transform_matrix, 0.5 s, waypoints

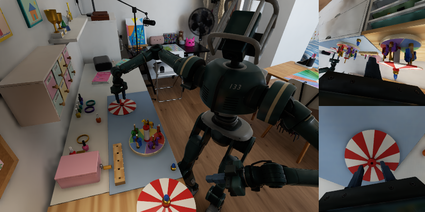R 265 -626 72, -2 1 -100, 98 18 -1, 48. L 397 157 138, 34 -75 -57, 91 40 1, 0. Base. Camera 795 296 744, -57 -58 -58, -71 70 -1
right matrix: -0.182 0.983 -0.016 0.265 0.983 0.182 0.007 -0.626 0.010 -0.015 -1.000 0.072; gripper: 0.048
left matrix: -0.225 0.915 0.336 0.397 0.523 0.404 -0.750 0.157 -0.822 0.007 -0.570 0.138; gripper: 0.000
base: 0.000 0.000 0.000

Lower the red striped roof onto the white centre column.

right matrix: -0.191 0.982 -0.015 0.264 0.982 0.191 0.002 -0.627 0.005 -0.014 -1.000 0.039
